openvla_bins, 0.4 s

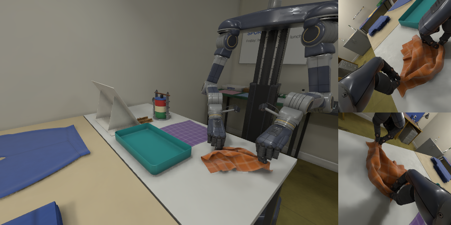R 224 169 712, -1 95 31, -10 31 -95, 0, tips 13 35 124, 23 46 124, 6 49 125, -10 40 59, -21 40 54. L 343 175 573, 0 95 31, 89 -14 44, 0, tips 15 -34 123, 23 -44 124, 5 -41 122, -10 -43 56, -22 -42 51. Base. Camera 399, 0 -95 -32

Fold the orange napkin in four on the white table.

128 122 126 127 128 128 0 128 128 128 127 128 129 128 128 128 128 129 126 128 129 126 128 128 128 128 128 128 0 128 128 128 128 128 128 128 128 128 128 128 128 128 128 128 128 128 128
